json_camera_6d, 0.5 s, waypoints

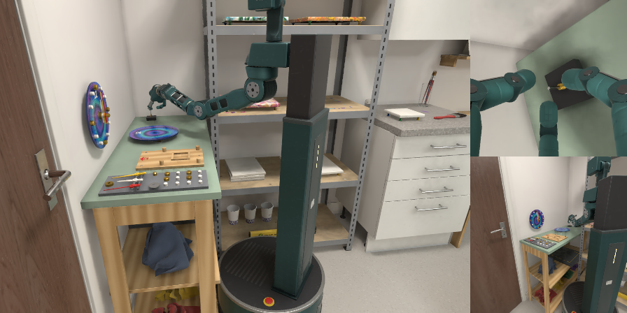R -478 -299 1769, -43 43 79, 42 87 -24, 30, tips 0 -23 153, 20 12 153, -20 12 153. Base. Camera 1330, 0 -93 -38
{"arm": {"position": [-0.478, -0.299, 1.769], "rotation": [0.797, -0.230, 0.559, 0.422, 0.874, -0.242], "gripper": 0.030, "thumb": [0.000, -0.023, 0.153], "index": [0.020, 0.012, 0.153], "middle": [-0.020, 0.012, 0.153]}, "base": [0.000, 0.000, 0.000]}

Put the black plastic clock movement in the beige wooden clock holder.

{"arm": {"position": [-0.492, -0.287, 1.773], "rotation": [0.806, -0.224, 0.548, 0.355, 0.923, -0.146], "gripper": 0.019, "thumb": [0.000, -0.021, 0.153], "index": [0.018, 0.010, 0.153], "middle": [-0.018, 0.010, 0.153]}, "base": [0.000, 0.000, 0.000]}
